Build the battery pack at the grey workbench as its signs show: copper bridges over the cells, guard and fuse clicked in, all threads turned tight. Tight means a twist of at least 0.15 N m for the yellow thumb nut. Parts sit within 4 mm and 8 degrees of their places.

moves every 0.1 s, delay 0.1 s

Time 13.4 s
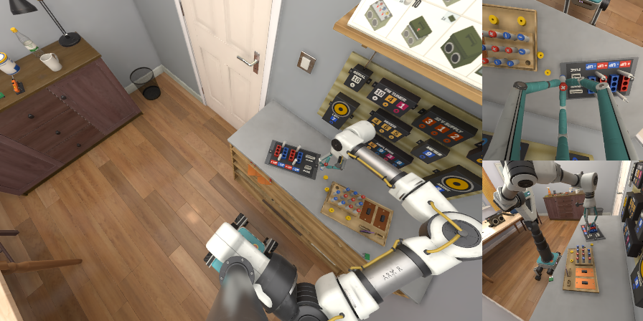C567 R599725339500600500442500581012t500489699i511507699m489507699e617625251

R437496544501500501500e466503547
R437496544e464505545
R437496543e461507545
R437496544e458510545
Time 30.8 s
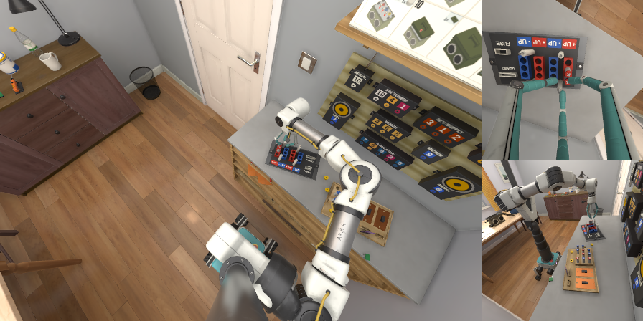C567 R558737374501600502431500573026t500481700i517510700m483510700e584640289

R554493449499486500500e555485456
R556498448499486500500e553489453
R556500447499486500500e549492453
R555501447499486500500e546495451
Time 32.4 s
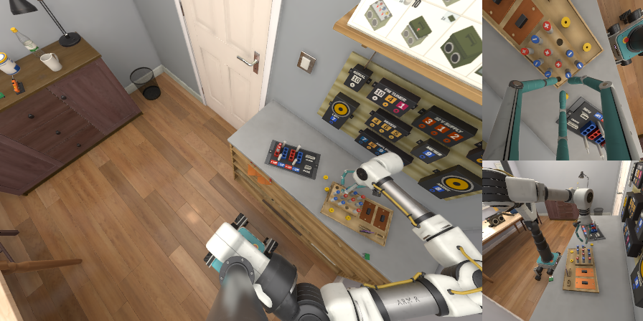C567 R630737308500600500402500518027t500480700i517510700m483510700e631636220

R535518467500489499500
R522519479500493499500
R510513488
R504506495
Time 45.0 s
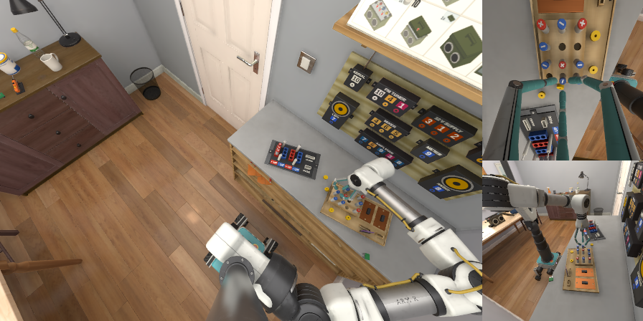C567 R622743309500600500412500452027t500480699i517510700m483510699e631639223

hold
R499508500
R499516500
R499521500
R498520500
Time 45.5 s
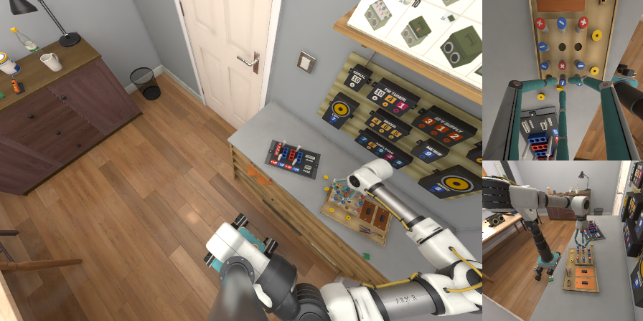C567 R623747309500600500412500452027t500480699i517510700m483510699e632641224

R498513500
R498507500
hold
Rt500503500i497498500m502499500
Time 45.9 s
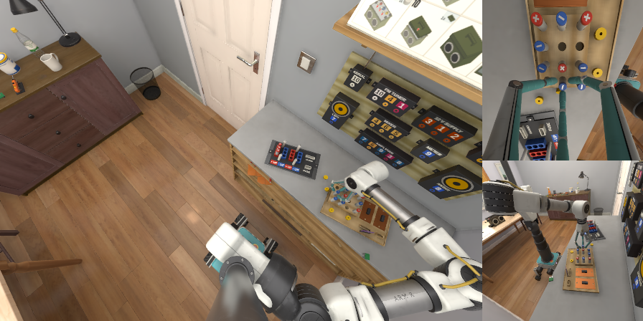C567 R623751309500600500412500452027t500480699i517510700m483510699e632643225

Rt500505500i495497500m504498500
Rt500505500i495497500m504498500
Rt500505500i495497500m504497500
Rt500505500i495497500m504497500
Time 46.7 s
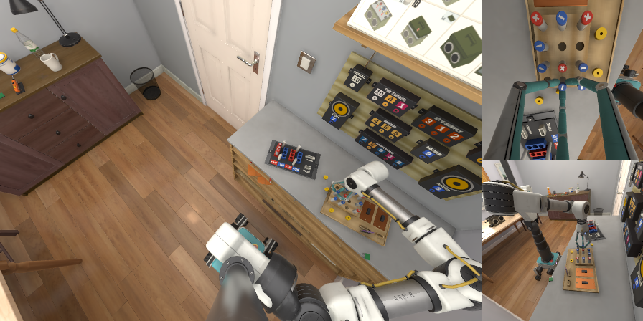C567 R623751309500600500412500452013t500487699i511506700m488507699e632643225

Rt500513495i482490492
hold
Ri482489492m517490493
Rt500512496
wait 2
R498493500
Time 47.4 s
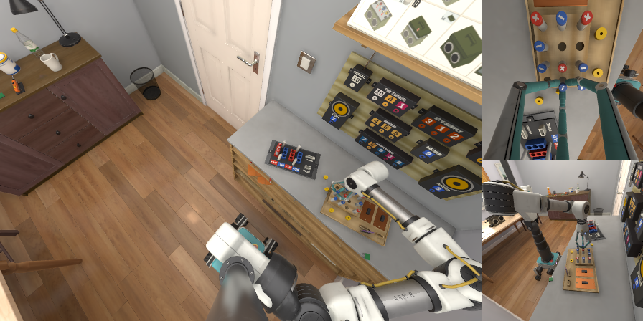C567 R623751309500600500412500452012t500488698i510506699m489506699e632643225

R498486500
R499475500e499489495
R499466500e498484494
R498452501e497479491
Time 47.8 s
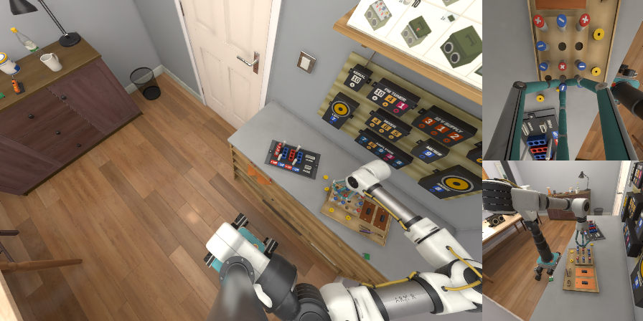C567 R623745310500600500412500452012t500488698i510506699m489506699e631640224

R494443504500502500500e495475494
R481445516499505500500e492476509
R467455530499508501500e487476528
R454471543499510501500e483482546
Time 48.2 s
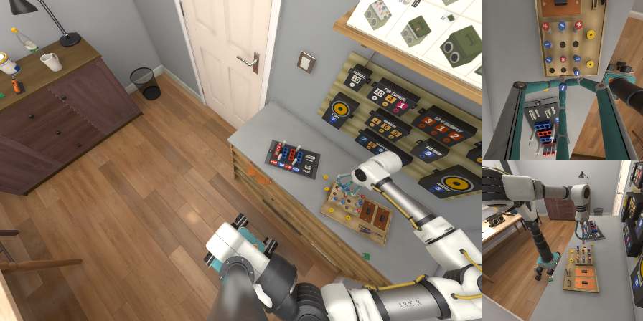C567 R618729314500600500410500456012t500488698i510506699m489506699e629632226

R448483551499511500500e479486555
R444491553499511500500m518491492e477493558
R443494554500512501500e474496559
R443495554500512501500e471498558
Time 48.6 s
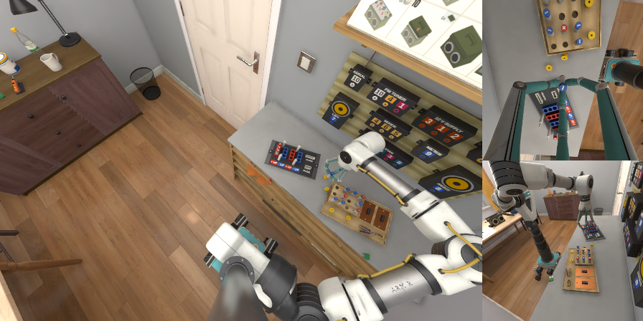C567 R605725327500600499406499465012t500488698i511506699m489507699e624628239

R444495554500512501500e468500557
R443495553500512501500e465503557
R443496553500512500500e461505556
R443496554500512500500e457507555
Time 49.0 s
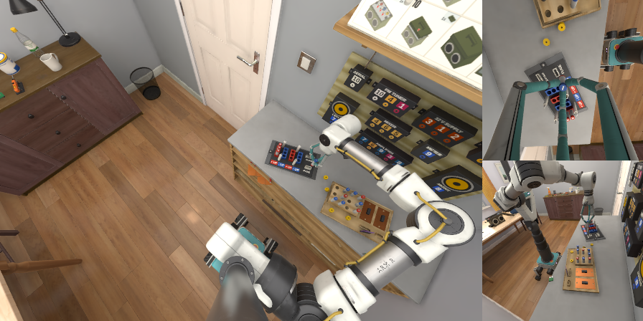C567 R585724346498600498402498480012t500488698i511506699m489507699e611628262

R443497554500511500500e453509554
R444501554500511501500e451513551
R446508550500511501500e450518549
R458526539500510500500e460526539
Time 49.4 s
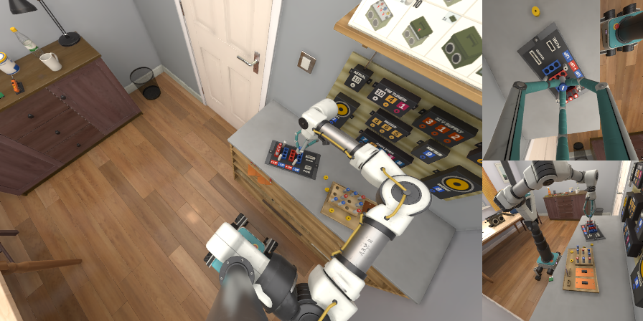C567 R569724363498600498400498492012t500488698i511506699m489507699e596631279

R471542526500507500500e473532528
R485548513e486531517
R494543505501502500500e494526511
R497529501
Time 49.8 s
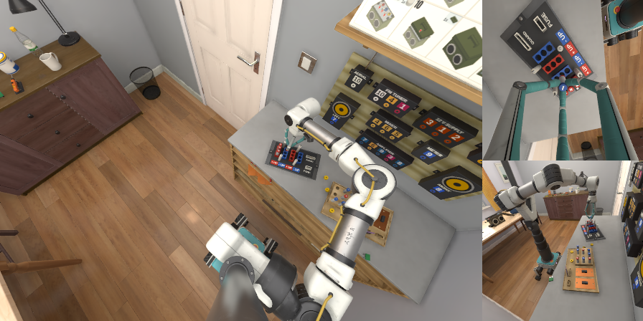C567 R563736369498600497400498498012t500488698i511506699m489507699e590638285

Rt500511497i481491493
hold
hold
hold
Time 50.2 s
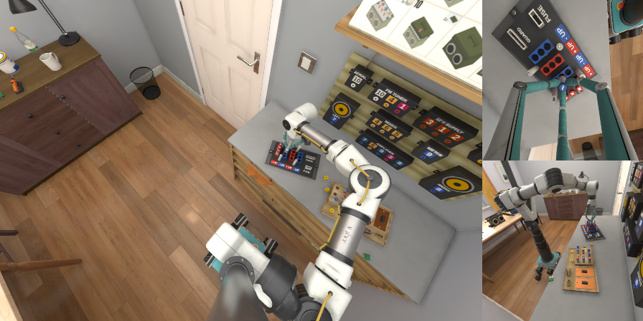C567 R562742370498600498400498498012t500488699i510506700m489507699e590642286

R499499499
hold
R499503499501500500500
R499506500
R499509500
R499510500
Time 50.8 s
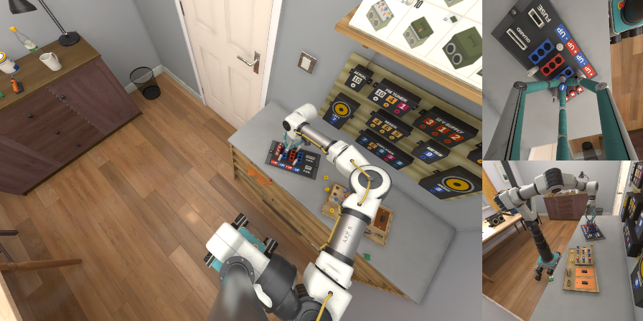C567 R562743369497600499400497498012t500488699i510506700m489507699e590643286

R499511500
R498512499
R498512499
R499512499
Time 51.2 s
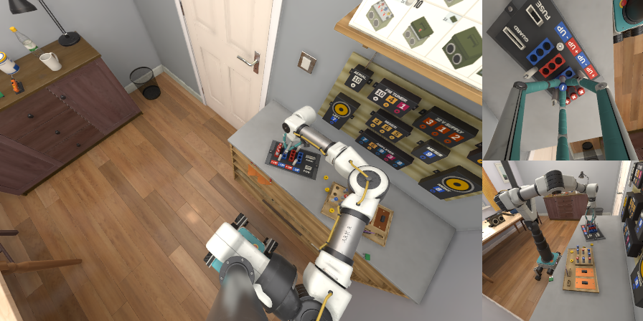C567 R562746370497600499400497498012t500488699i510506700m489507699e590644286

R499509500
hold
Ri481490492m518491493
hold
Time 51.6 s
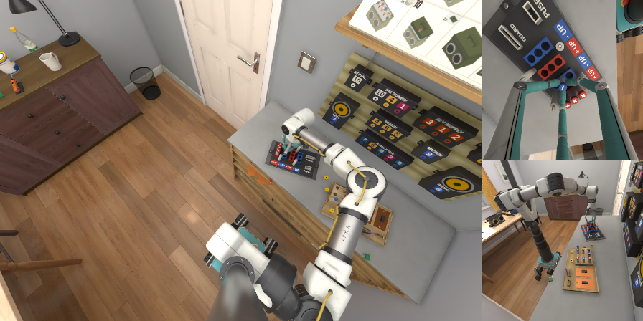C567 R562750370497600499400497498012t500488699i510506700m489507699e590647287

hold
Rt500509497i486492494m513494495
Rt500503499i495497498m505498498
Rt500499500i501500500m499500500
Rt500499500i501501500m499500500
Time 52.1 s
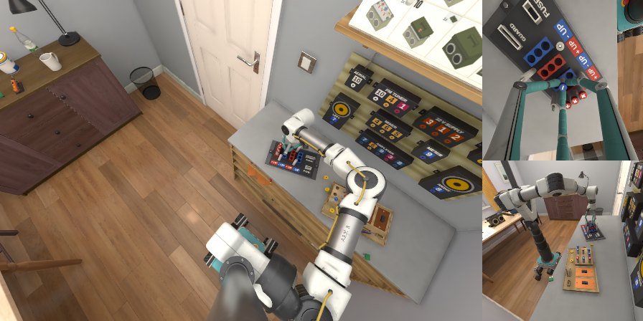C567 R562750370497600499400497498013t500488699i511506700m488507699e590647287

Rt500498500i501501500m499501500
Rt500498500i502501500m498501500
Rt500497500i503501500m497502500
Ri503502500m498501500
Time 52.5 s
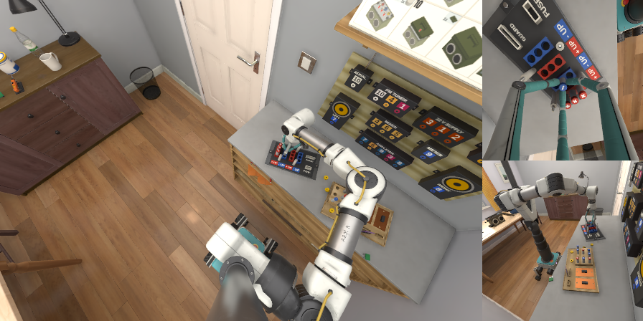C567 R562750370497600499400497498018t500485699i513508700m486508699e590647287

Rt500498500
hold
R499497499t500499500
R499487499e500492499
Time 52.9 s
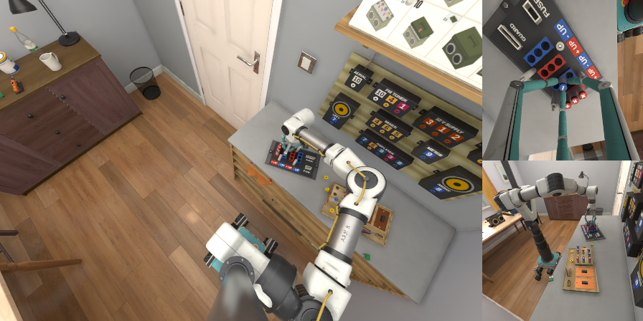C567 R562750370497600499400497498023t500483699i516509700m484509699e590647287

R499474498t500498500i501501499m498501500e500483496
R505461492
R512455482500501500500
R525462468i501500500
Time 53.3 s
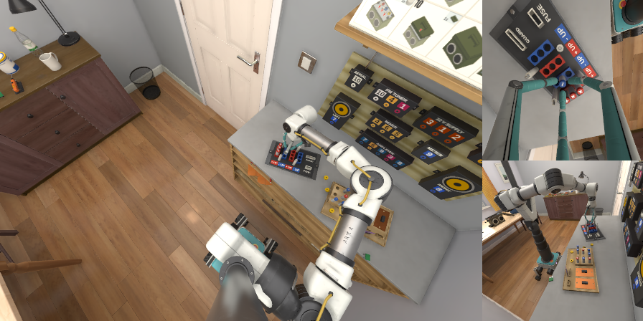C567 R563742368498600499400498498026t500481699i517510699m483510699e591642285

R534475455500501500500e540474461
R541489447500501499500e545479453
R544496443e544483451
R545500441e542487449
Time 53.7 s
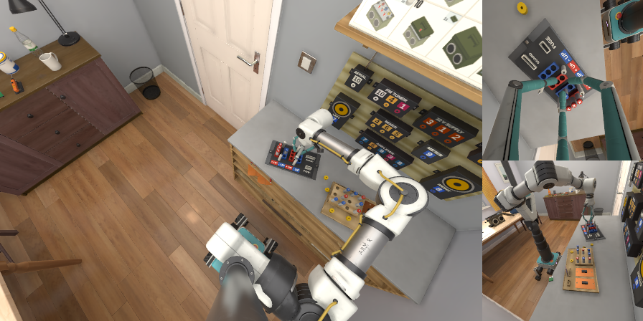C567 R576734353498600500400498499027t500480699i517510699m482510699e606632270

R545502442500501500500e540491447
R545502441e537492445
R545502442499501499500
R545502441499501499500
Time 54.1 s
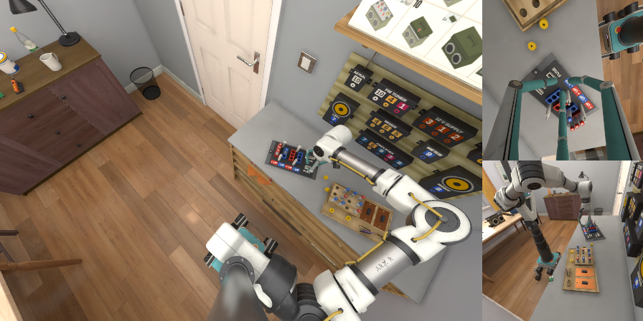C567 R590735335498600501400498500027t500480699i517510699m482510699e618628253

R545502442499501499500e529501441
R545503442e526501439
R545503442500501499500e522502439
R543506443e520508440
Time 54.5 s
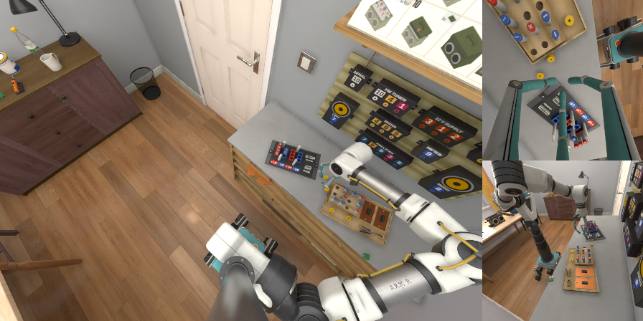C567 R605737317499600500400499501027t500480699i517510699m482510699e626628234

R540510447500501499500e520521441
R531516458499501499500e517526452
R522520470
R512516484
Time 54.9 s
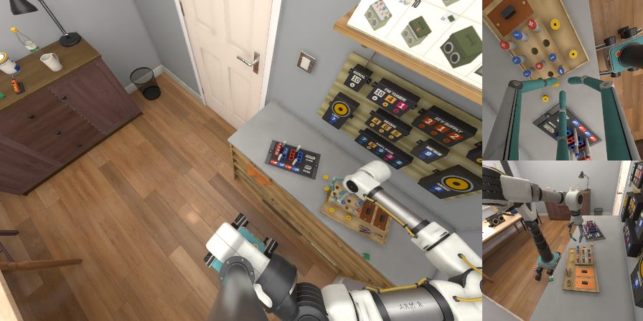C567 R616741303500600500400500503027t500480699i517510699m482510699e631634219

hold
hold
hold
hold
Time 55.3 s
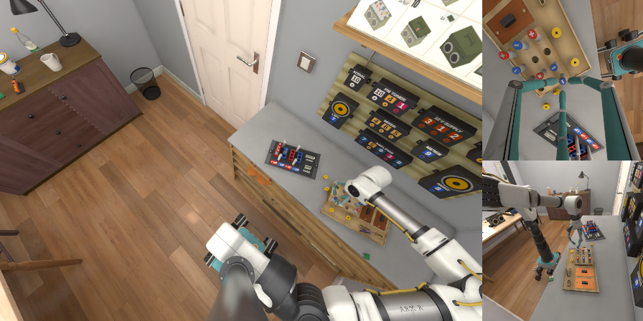C567 R618744301500600500400500503027t500480699i517510699m482510699e632636217

R499508499
R499516499
R499521499
R498520500
R498513500e503513498
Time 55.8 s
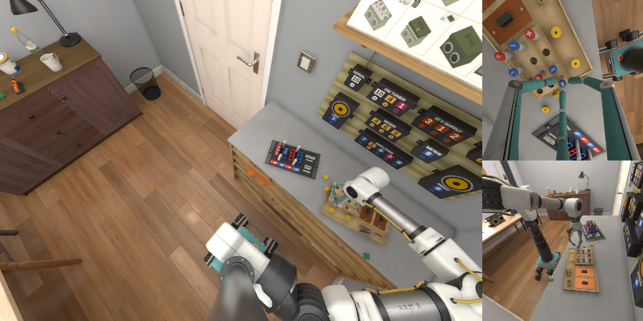C567 R618748301500600499400500503027t500480699i517510699m482510699e632638218

R498507500
hold
Rt500502500i498499500m502499500
Rt500504500i497498500m504498500
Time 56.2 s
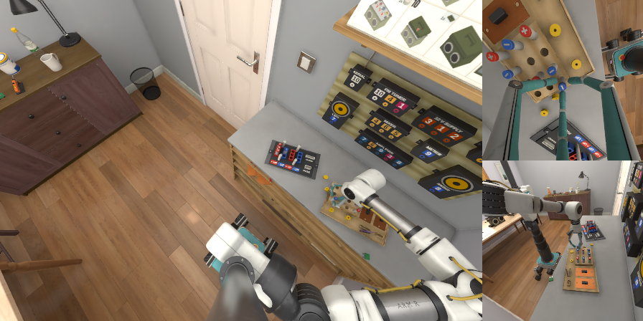C567 R617751301500600500400500503027t500481699i517510699m483510699e633641218

R499499500t500504500i497498500m504498500
Rt500504500i497498500m504498500
Rt500504500i497498500m504497500
Rt500504500i497498500m504497500
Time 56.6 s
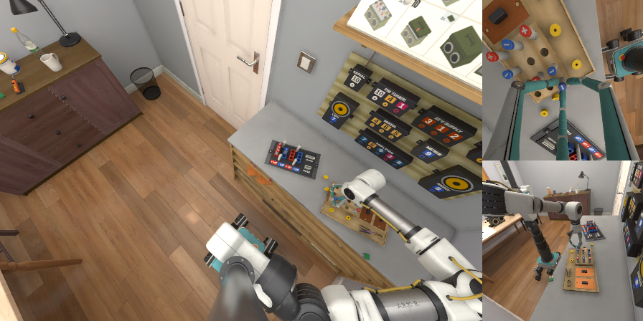C567 R618751301500600500400500503017t500486699i513508699m487508699e633641218

Rt500499500i496498500m500499500
Rt500503499i496498499m504497498
Rt500509497i491495496m511494495
Rt500511497i490494496m514493495
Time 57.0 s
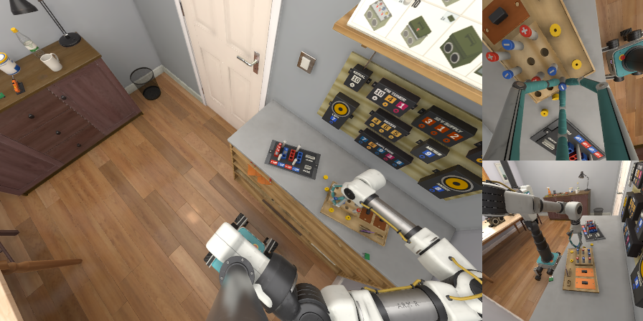C567 R618751301500600500400500503013t500487699i511506699m488506699e633641218

Rt500509497i489494496
Rm512493496
hold
hold
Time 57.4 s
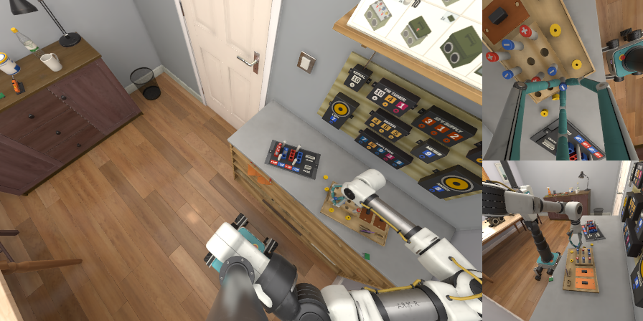C567 R618751301500600500400500503012t500488699i511506699m489507699e633641218

R499493500
R499487500
R498478500
R498470500
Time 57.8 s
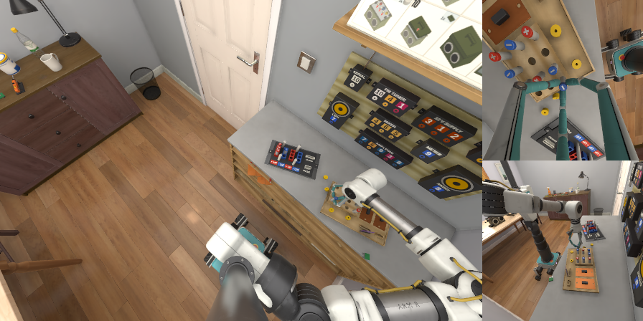C567 R618748301500600500400500503012t500488699i511506699m489507699e632640218

R498458500
R497448502500501500500e496478489
R488447513500505500500e493474503
R478452527500510500500e490474521
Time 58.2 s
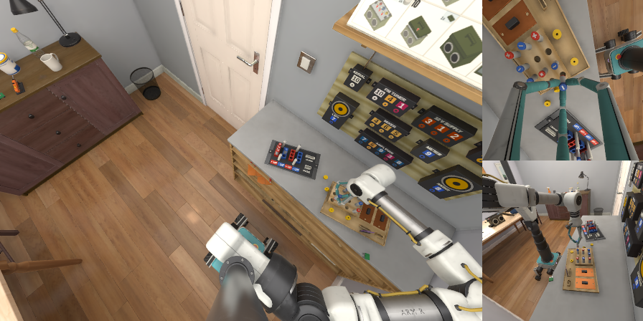C567 R617734302500600500400500504012t500488699i511506699m489507699e631634216

R468466541499514500500e488479539
R461478551499516500500e485485553
R458488555499516500500e482489559
R456493557500516500500e479493561
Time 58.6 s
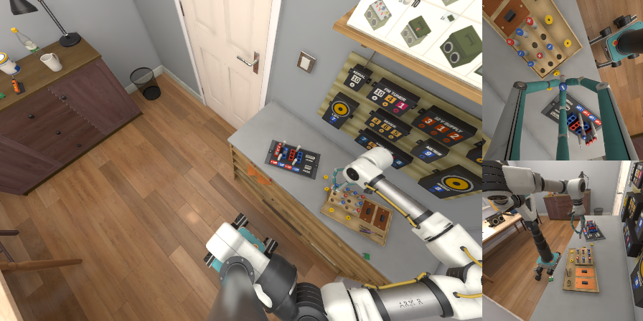C567 R607726316500600499402500520012t500488699i511506699m489507699e627628231

R455495558501517500500e476496560
R455495558501517500500e473498559
R455496558501517501500e470500558
R455496558500517501500e467502557
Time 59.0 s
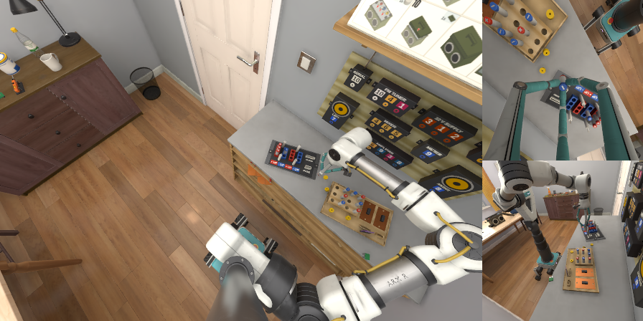C567 R594725334500600499407500537012t500488699i511506699m489507699e618626250

R455496558501517501500e464504556
R455496558501516500500e461506555
R455496557501516500500e458508553
R455496557500516500500e454511552
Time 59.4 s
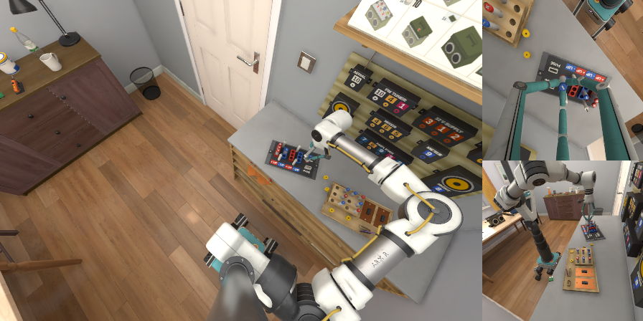C567 R580724352499600499415500553012t500488699i511506699m489507699e606627267

R456499557500517500500e451515550
R457504556500516500500e447519549
R463517547501515500500
R471530535501512500500
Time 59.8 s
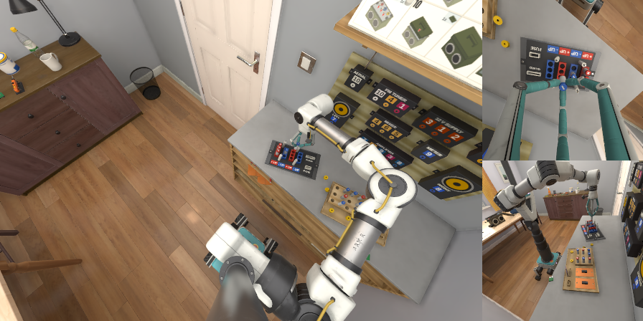C567 R568725369499600499426500567012t500488699i511506699m489507699e591632283

R483537521501508500500
R492535510
R497524503i488494495m511492495
R498513500
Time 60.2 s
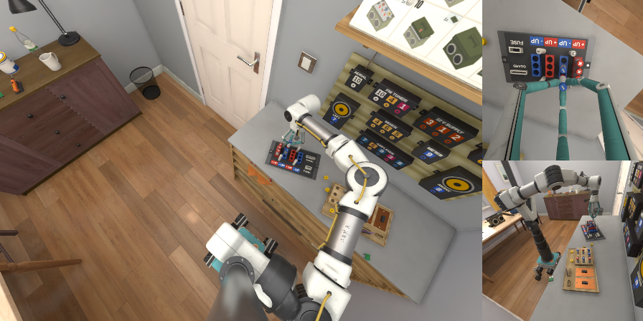C567 R564736374499600499431500572012t500488699i511507699m489507699e586640288

hold
hold
hold
R499499500
hold
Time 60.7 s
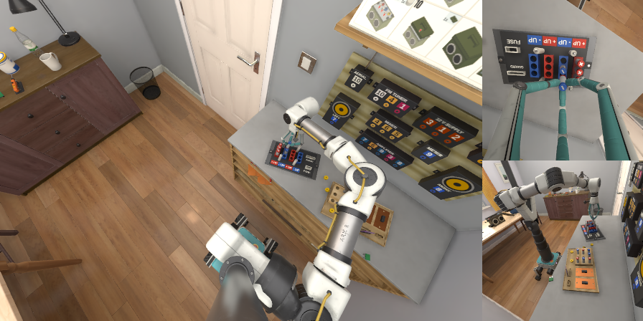C567 R564738375499600500431499572012t500488699i511507699m489506699e586641288

R499500500
R498505499501500498500
R498511499501500497500e496503503
R498515499m513493495e495504503
R497516500
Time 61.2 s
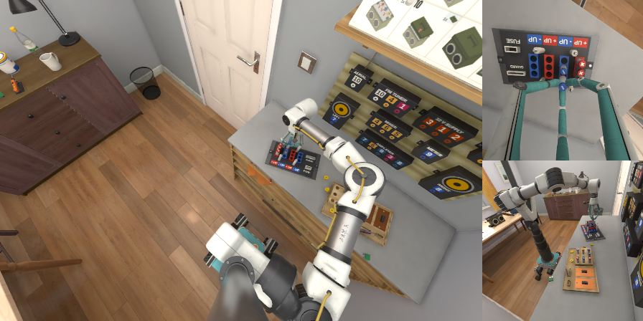C567 R564740375501600500431500572012t500488699i511507699m489506699e586642288

R498515499
R499513500
R499512499
R499512499
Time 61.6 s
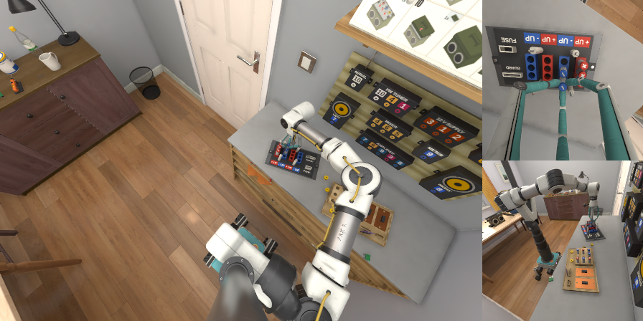C567 R564744374501600501431500572012t500488699i511507699m489506699e585643289

R499512500
R499512500
R498509500
hold
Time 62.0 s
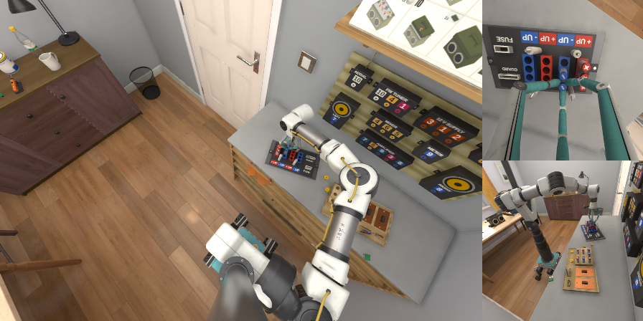C567 R564748374501600500431501572012t500488699i511507699m489506699e585646289

hold
R499500499
hold
hold
Ri489493495m513494495
